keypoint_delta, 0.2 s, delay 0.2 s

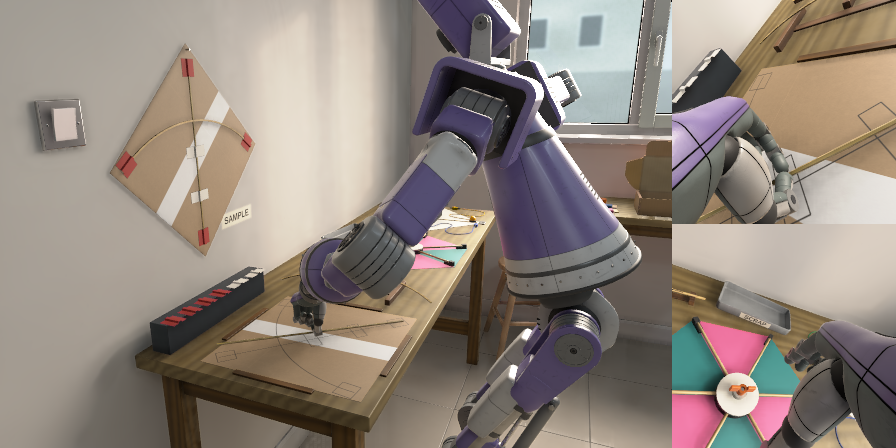R 303 367 1610, 0 100 0, -58 0 82, 96, tips 15 -12 123, 21 106 124, 4 106 125, -13 107 122. L -64 549 1052, 0 100 0, 39 0 -92, 0, tips 18 -37 107, 19 -52 108, 6 -43 71, -10 -40 63. Base. Camera 561, -1 27 96, 100 2 0

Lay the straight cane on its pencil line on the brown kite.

R500500500i500500500r500500500 L500508500499500499499500499t500498499i500501499m500500500r500500500 B500500500
